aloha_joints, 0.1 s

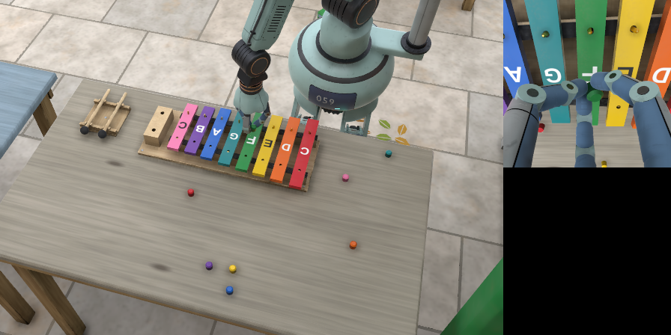R joints 33 19 131 11 24 -102, 283 -197 103, -1 0 -100, 50 86 0, 8, tips 0 -8 144, 15 4 146, -12 3 146. Torso joints 264. Base. Camera 1243 63 1235, -58 -16 -80, -26 97 0
[0.569, 0.327, 2.283, 0.187, 0.418, -1.780, 0.06, 0.000, -0.008, 0.144, 0.015, 0.004, 0.146, -0.012, 0.003, 0.146, 0.264, 0.000, 0.000, 0.000]

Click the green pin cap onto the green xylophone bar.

[0.517, 0.397, 2.157, 0.160, 0.465, -1.700, 0.00, 0.000, -0.008, 0.144, 0.005, 0.002, 0.142, -0.003, 0.001, 0.142, 0.264, 0.000, 0.000, 0.000]
